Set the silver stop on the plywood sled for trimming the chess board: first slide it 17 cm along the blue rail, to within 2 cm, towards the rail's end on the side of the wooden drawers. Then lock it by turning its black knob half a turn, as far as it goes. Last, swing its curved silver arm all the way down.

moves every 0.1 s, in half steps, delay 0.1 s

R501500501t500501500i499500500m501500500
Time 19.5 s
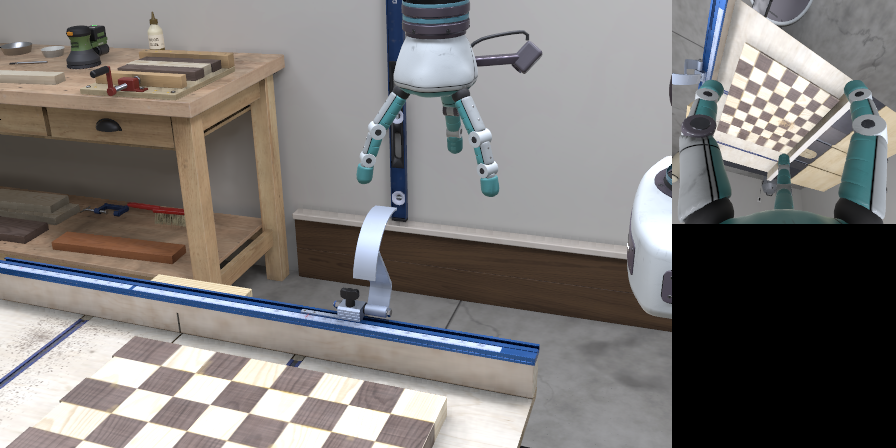C524 R526568441500600500462500407119t500431623i559534623m441534623e577492457

R491500508500506500500t500512500i490494500m510494500
R476504521499514501500
R456510537500524503500t500510499i491495499m509495499
R440516553499534504500t500506499i491495499m509495499
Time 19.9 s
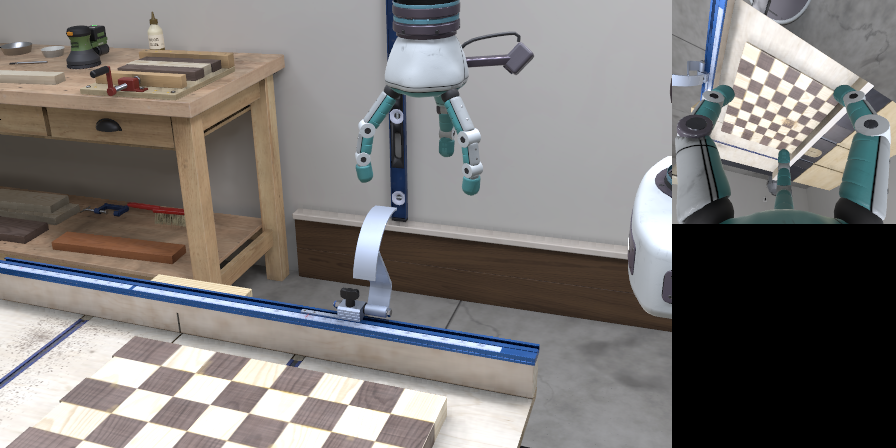C524 R521568445500600500454500411099t500444623i549528623m451528623e573493457

R430526571499544504500t500506500i490494500m510494500
R425536586498550507500t500505500i489494500m511494500
R426546596498552507500t500506500i489494500m511494500
R433554601497552508500t500507500i490494500m510494500
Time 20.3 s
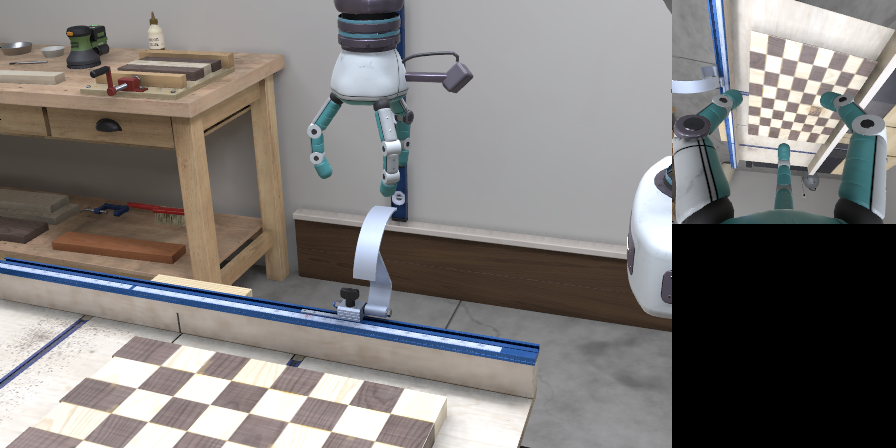C524 R506575460497600500429498430076t500451623i537521623m463521623e562500463

R443560602498552510500t500508500i490494500m510494500
R449562602498550510500t500509500i496498500m504498500
R453566604500548508500t500509500i496497500m504497500
R459572604498548507500t500512500i496498500m504498500
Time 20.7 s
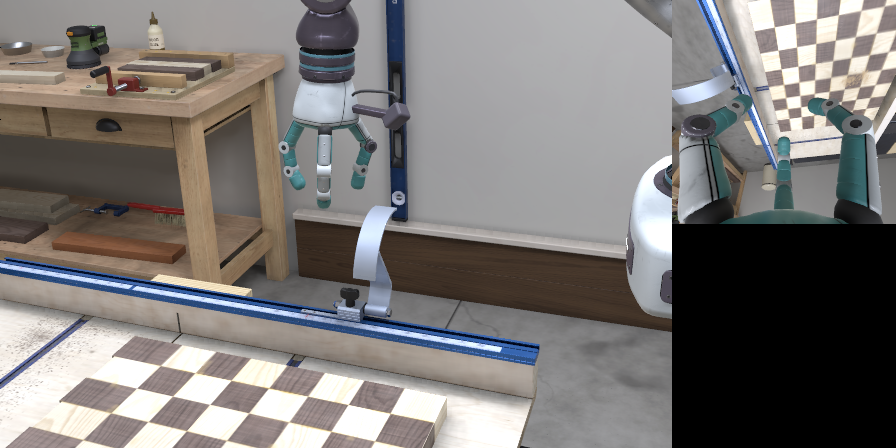C524 R496586477493600501411494455058t500460623i529517623m471517623e554506469

R464576604500546508500t500504499i493496498m507496498
R470578601498546510500t500515496i478487491m522487491
R474582597500544508500t500505499i494497498m506497498
R479586596498542507500t500515496i486492494m514492494
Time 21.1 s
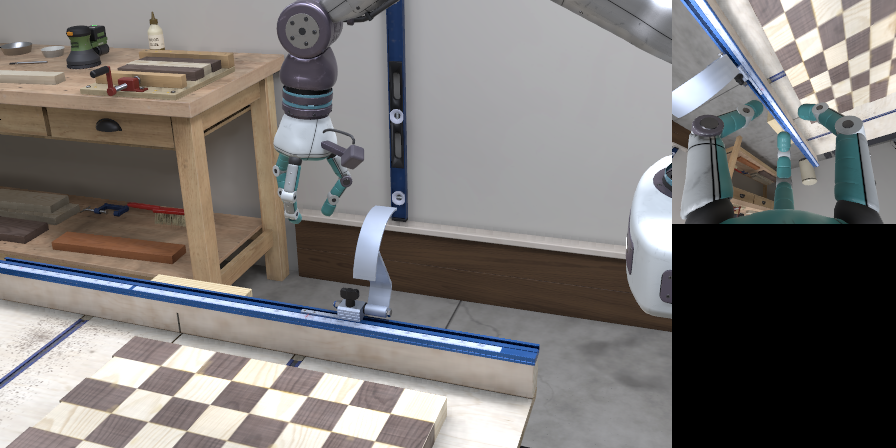C524 R488601496489599503402490485028t500473621i516509619m484509619e545519480

R483588589498540507500t500496502i512507504m488507504
R487588582499538504500
R493582568499532504500
R498576558500524503500i505503502m495503502
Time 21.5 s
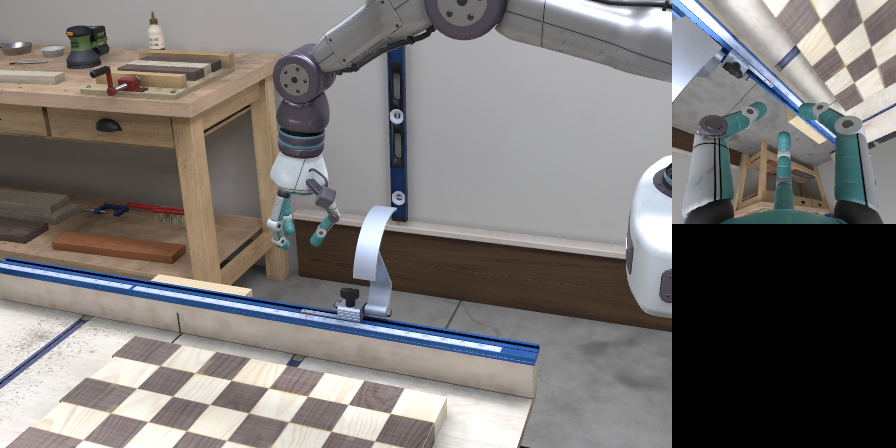C524 R484618513488599505401488512040t500472622i523513622m477513622e540536490

R501566544500518503500
R502560534499512501500
R504550524
R504540518501502501500
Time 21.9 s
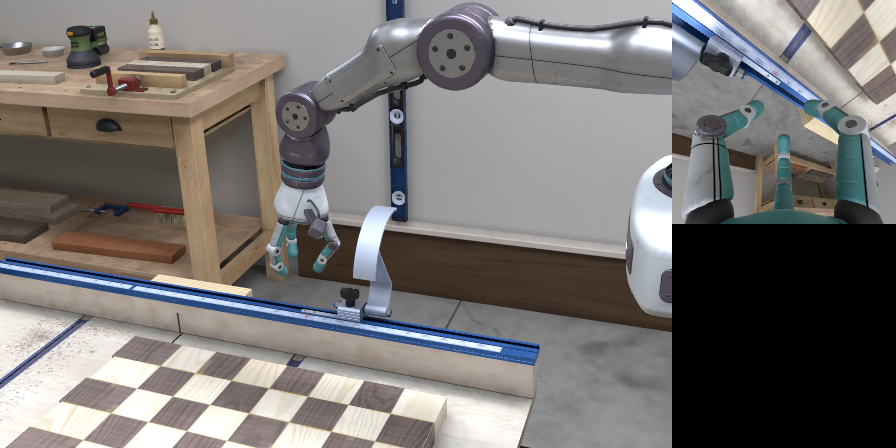C524 R484631521488599506403487523046t500471623i526515623m474515623e538551495

R504528513501502501500
R504516507
R504508501
hold
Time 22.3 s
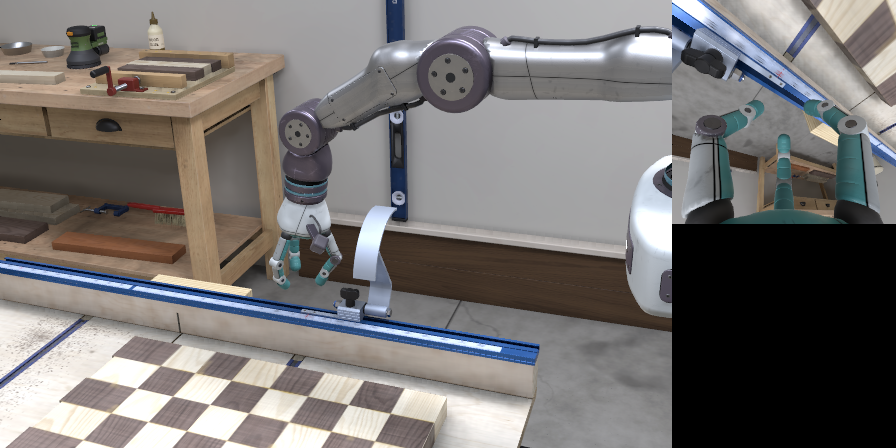C524 R484637523488599506404487524046t500471623i526515623m474515623e539558497

R503500500
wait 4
R504496501
hold
hold
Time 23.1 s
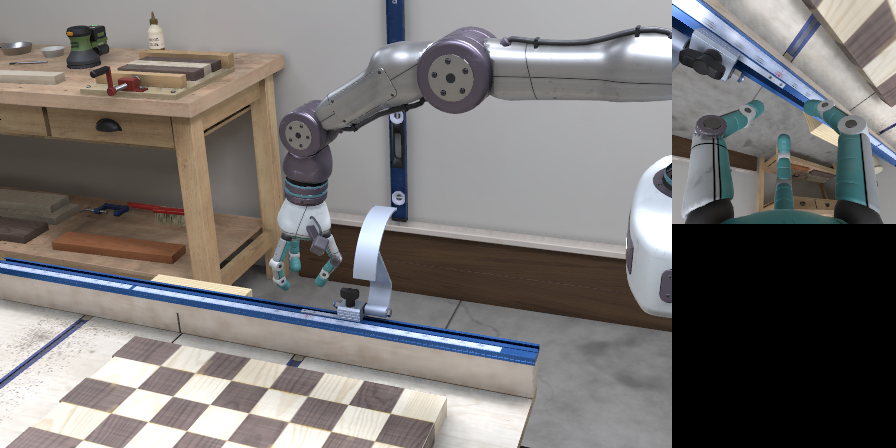C524 R484637523488599506404487524046t500471623i526515623m474515623e539558497

hold
R514516497497500497500t500502500i499499499m501499499
R523532492497500494500t500508498i488493496m512493496
R523538492t500503500i497498500m503498500
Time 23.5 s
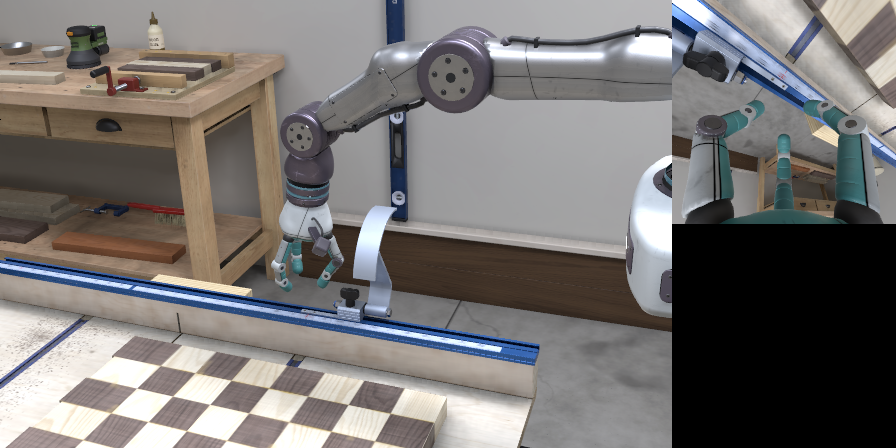C524 R485639522489599505404488524043t500472623i525514623m475514623e539558497

R518530493499500499500t500510497i487493495m513493495
R520520495t500499501i503502501m497502501
R524510493i504502502m496502502
R534502489
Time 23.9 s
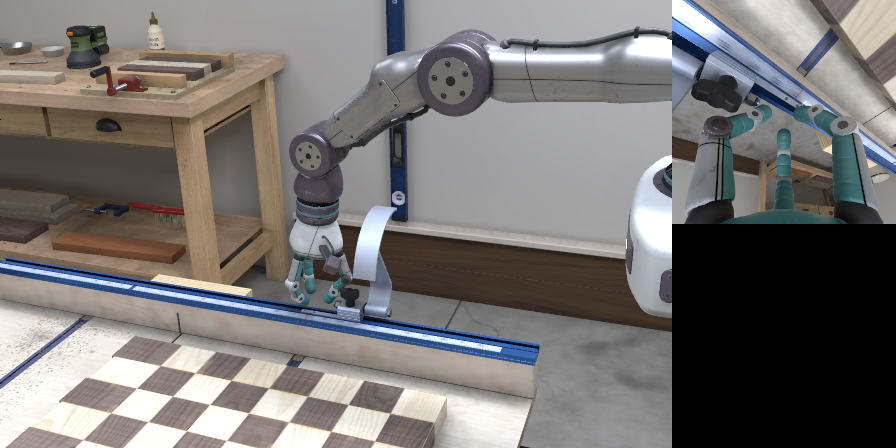C524 R489644521490599505403490524028t500478622i518510621m482510621e539559497

R547500482499500499500t500496501
R564500474t500495502
R578500469
R591500465499500499500t500495502
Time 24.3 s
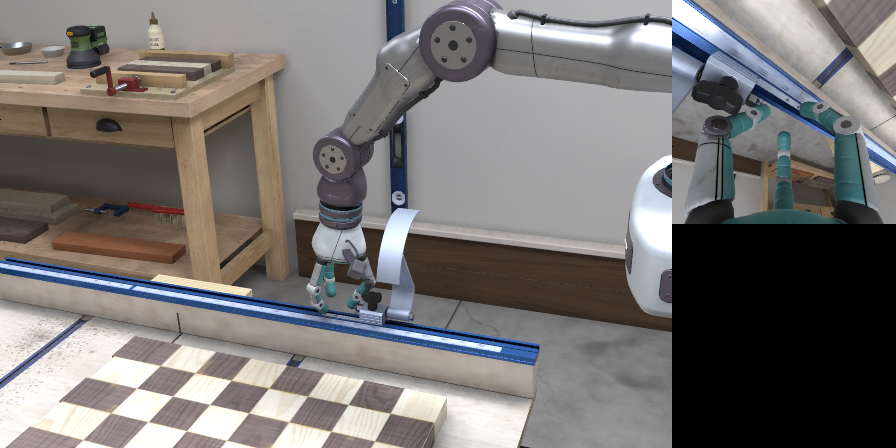C524 R499645517491599505403490524035t500477622i522513623m478513623e539549497

R595500463499500496500t500495502
R595502463t500494502
R588502467499500496500t500495501
R574502473499502496500t500495501
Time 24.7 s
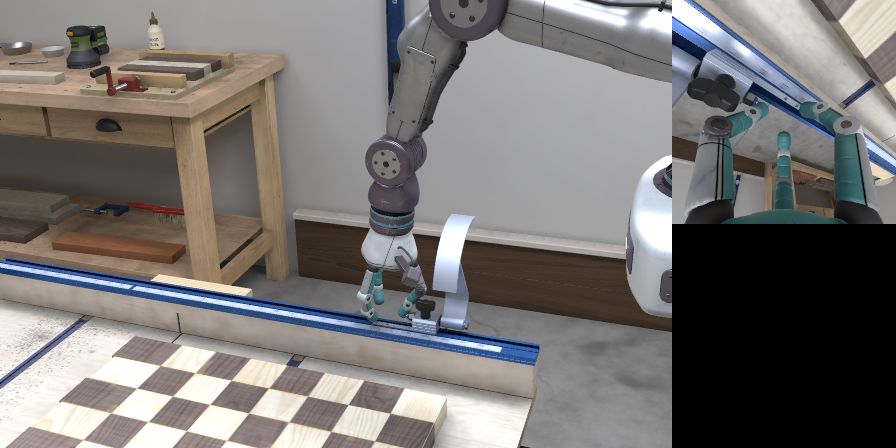C524 R516645510492600504403491524037t500475624i522513623m478513623e542538497

R557500478
R541500485497500497500t500496500
R528498489499498496500t500497500
R511486497496494490500
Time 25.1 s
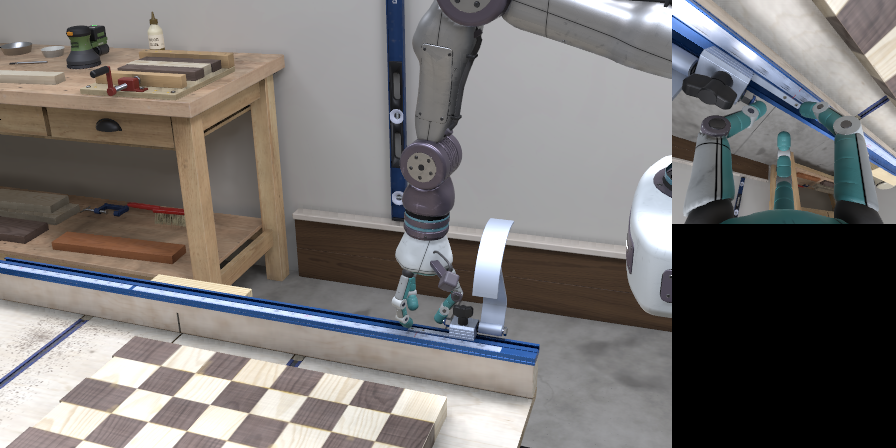C524 R527645506494600504403493524038t500473624i522513623m478513623e544534497

R499472501492486483500
R496458501484472469500t500499500
R501452499472458457500t500503500
R509454494463442453500
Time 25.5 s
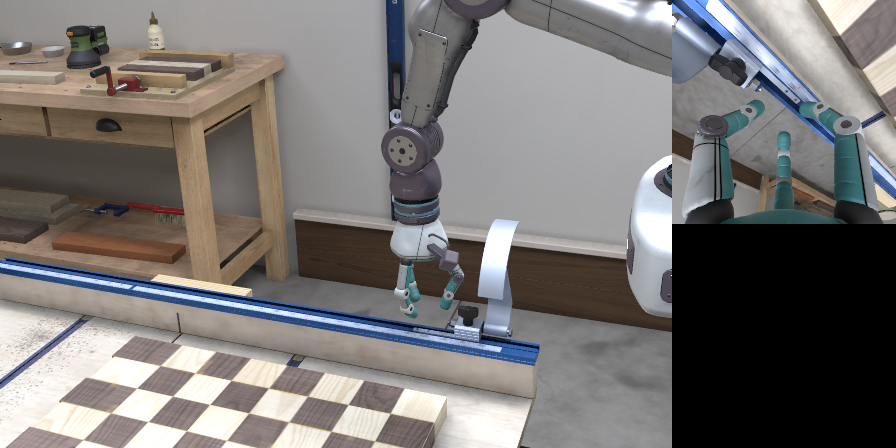C524 R527639505509600495401509511039t500471624i522513623m478513623e545532496

R516466490453432454500
R521478485447426460500
R524488482441428468500
R526500481447436479500
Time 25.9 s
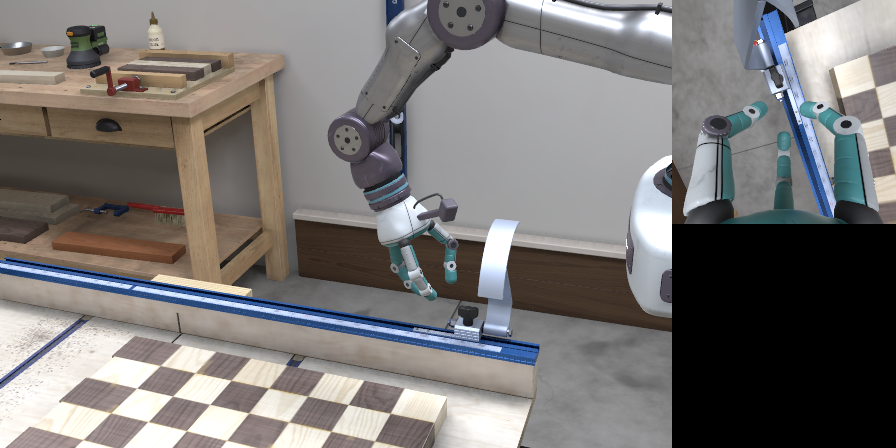C524 R531632502547585476418532453037t500474624i522513623m478513623e541544498

R526508483455448488500
R521512488469466497500
R517510492482480498500
R511508497
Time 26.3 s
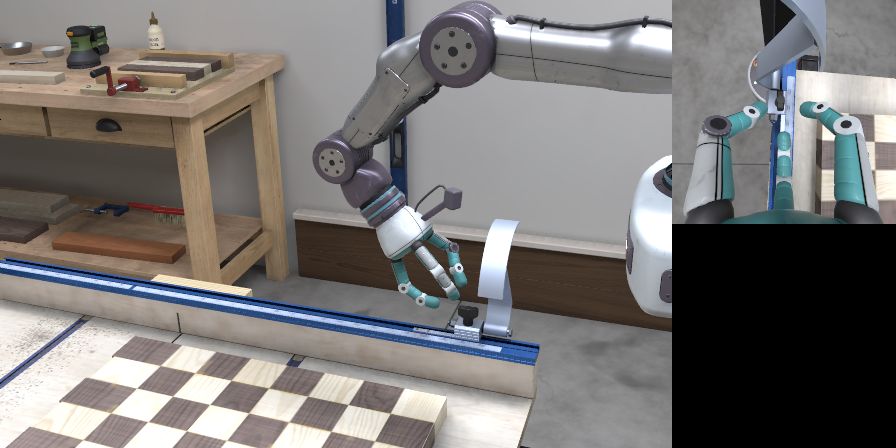C524 R535633499558576471435522427037t500474624i522513623m478513623e539551497

R506504500497498500500
R504502501
hold
hold
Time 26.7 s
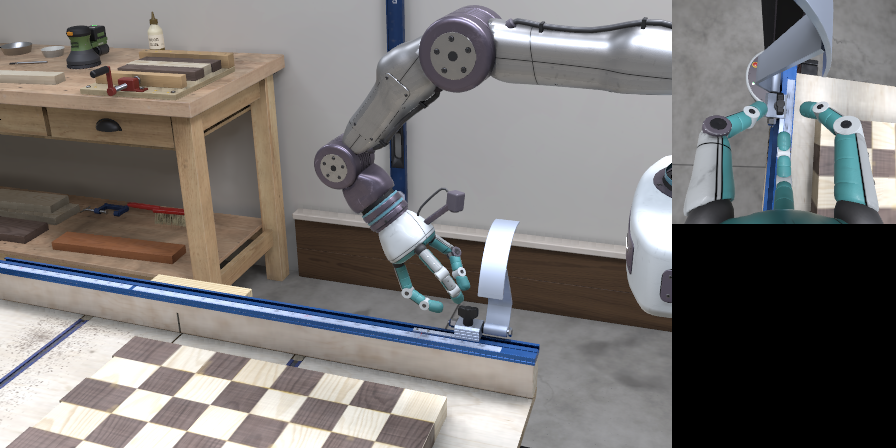C524 R536634499559575471436521426037t500474624i522513623m478513623e539552498

hold
R509508497t500506500i495497500m505497500
R516516493
R520520492t500506500i495497500m505497500
R518518493t500506500i495497500m505497500
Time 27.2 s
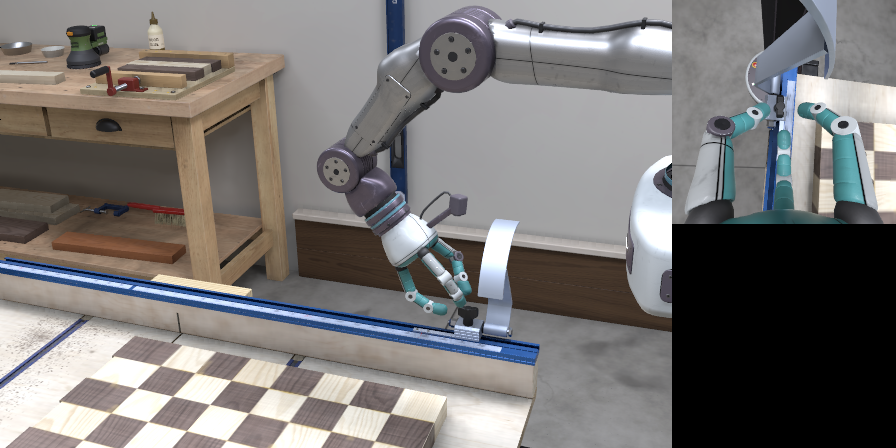C524 R537636498559575471436521426030t500478624i519511623m481511624e539553498

R516516496t500506500i495497500m505497500
R511512497t500506500i495497500m505497500
R509506497t500506499i495497499m501499499
R507502499t500501499i495497499
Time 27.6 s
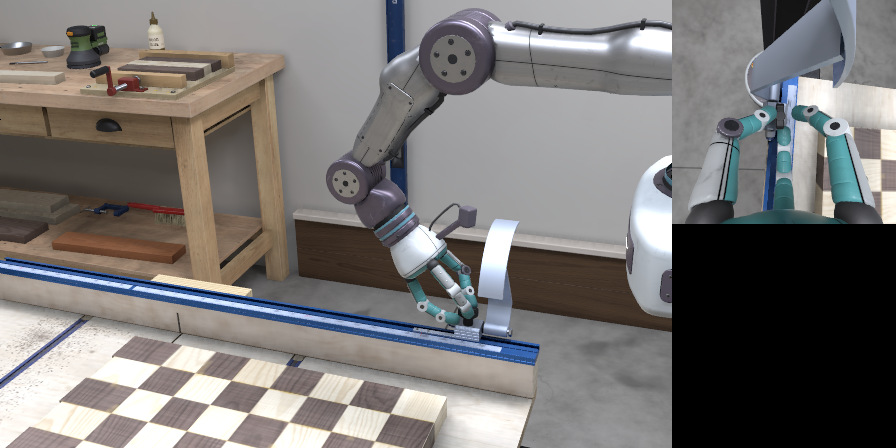C524 R540639497559575471436521426017t500485624i513507624m486508624e539553498

Ri495497500m500500499
hold
Ri496498500
R503500500i495497500
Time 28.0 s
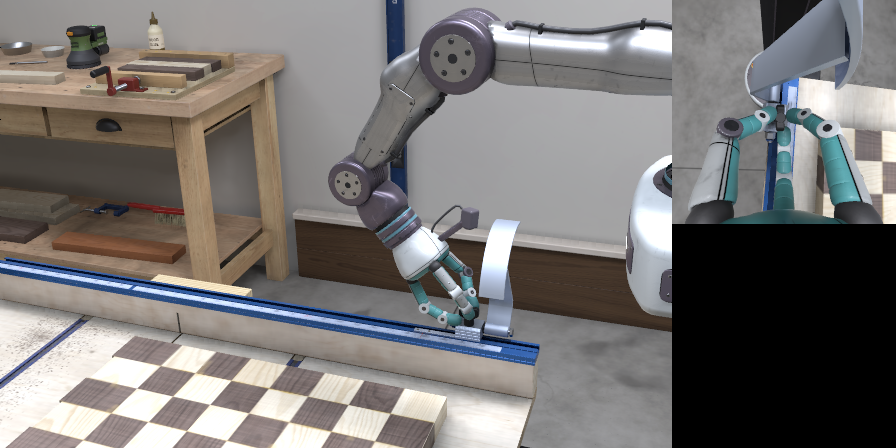C524 R540639497559575471436521426014t500485623i508505623m485508623e539553498

Ri498499499
R503500500503504500500t500507497i493496495m508495496
R503500500516520493500t500511495i488493491m513492493
R501500501530538485500i490494493m511494494
